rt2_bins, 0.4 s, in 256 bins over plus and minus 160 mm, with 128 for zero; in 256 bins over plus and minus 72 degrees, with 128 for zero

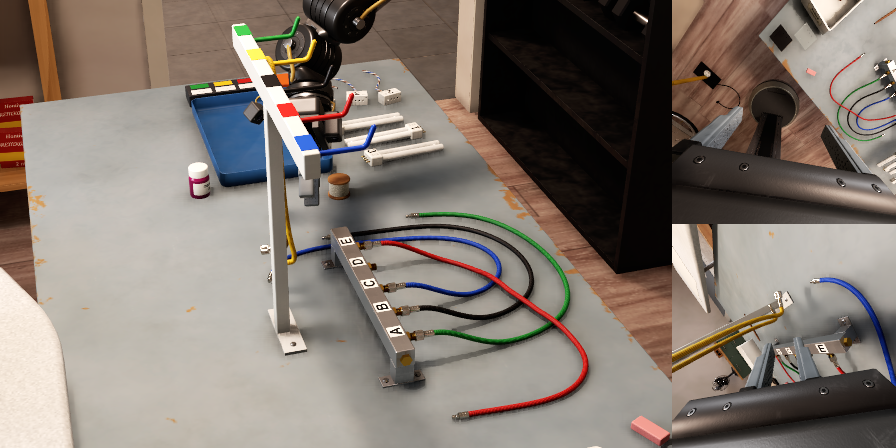R 432 -659 131, 58 47 -67, -60 -31 -74, 28. L 386 -21 408, 0 0 -100, 0 -100 0, 110. Camera 1439 222 892, -66 -55 -52, -63 77 -1

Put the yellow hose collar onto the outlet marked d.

0 154 108 107 138 124 116 190 128 128 128 128 128 128 0
